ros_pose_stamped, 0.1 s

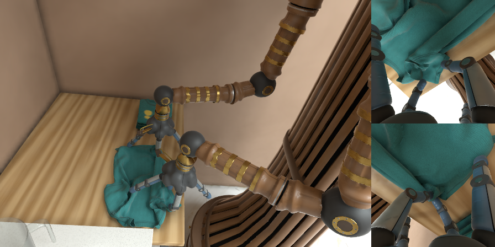R 531 -76 28, 3 3 -100, 13 -99 -3, 1, tips 0 -12 175, 129 0 171, 0 9 174, -116 0 177. L 432 168 39, 15 2 -99, 21 -98 1, 60, tips 0 40 179, 146 0 158, 0 -40 179, -146 0 158. Camera 410 694 827, 1 -77 -63, -99 -11 12
right_pose: {position: {x: 0.5313, y: -0.0761, z: 0.0280}, orientation: {x: -0.998, y: -0.066, z: -0.018, w: 0.016}}
right_gripper: {position: 0.0011}
right_thumb: {thumb_x: 0.0000, thumb_y: -0.0117, thumb_z: 0.1754}
right_index: {index_x: 0.1290, index_y: 0.0001, index_z: 0.1711}
right_middle: {middle_x: 0.0001, middle_y: 0.0090, middle_z: 0.1738}
right_ring: {ring_x: -0.1159, ring_y: 0.0000, ring_z: 0.1769}
left_pose: {position: {x: 0.4318, y: 0.1683, z: 0.0394}, orientation: {x: -0.992, y: -0.103, z: -0.077, w: 0.002}}
left_gripper: {position: 0.0604}
left_thumb: {thumb_x: 0.0000, thumb_y: 0.0401, thumb_z: 0.1789}
left_index: {index_x: 0.1456, index_y: -0.0001, index_z: 0.1578}
left_middle: {middle_x: 0.0002, middle_y: -0.0399, middle_z: 0.1790}
left_ring: {ring_x: -0.1457, ring_y: 0.0001, ring_z: 0.1579}

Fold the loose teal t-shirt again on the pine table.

right_pose: {position: {x: 0.5313, y: -0.0761, z: 0.0279}, orientation: {x: -0.998, y: -0.066, z: -0.018, w: 0.016}}
right_gripper: {position: 0.0006}
right_thumb: {thumb_x: 0.0000, thumb_y: -0.0052, thumb_z: 0.1716}
right_index: {index_x: 0.1292, index_y: 0.0001, index_z: 0.1710}
right_middle: {middle_x: 0.0001, middle_y: 0.0007, middle_z: 0.1685}
right_ring: {ring_x: -0.1162, ring_y: 0.0000, ring_z: 0.1767}
left_pose: {position: {x: 0.4321, y: 0.1679, z: 0.0329}, orientation: {x: -0.992, y: -0.102, z: -0.078, w: 0.002}}
left_gripper: {position: 0.0614}
left_thumb: {thumb_x: 0.0000, thumb_y: 0.0406, thumb_z: 0.1789}
left_index: {index_x: 0.1458, index_y: -0.0001, index_z: 0.1574}
left_middle: {middle_x: 0.0002, middle_y: -0.0409, middle_z: 0.1790}
left_ring: {ring_x: -0.1459, ring_y: 0.0001, ring_z: 0.1578}
